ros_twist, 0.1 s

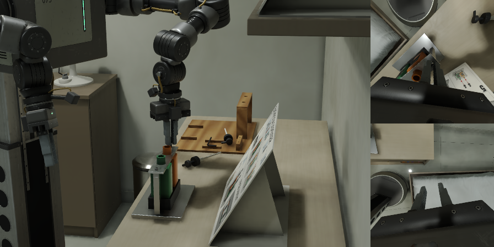R 454 -361 243, 28 -7 -96, 61 -76 23, 30. L 440 107 160, 0 0 -100, 46 89 0, 8. Camera 1508 -1240 733, -58 76 -29, 80 60 -1

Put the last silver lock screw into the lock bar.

right_twist: {linear: {x: 0.000, y: 0.000, z: 0.000}, angular: {x: 0.00, y: 0.00, z: 0.00}}
right_gripper: {position: 0.030}
left_twist: {linear: {x: 0.001, y: 0.001, z: -0.017}, angular: {x: 0.00, y: 0.00, z: 0.00}}
left_gripper: {position: 0.000}
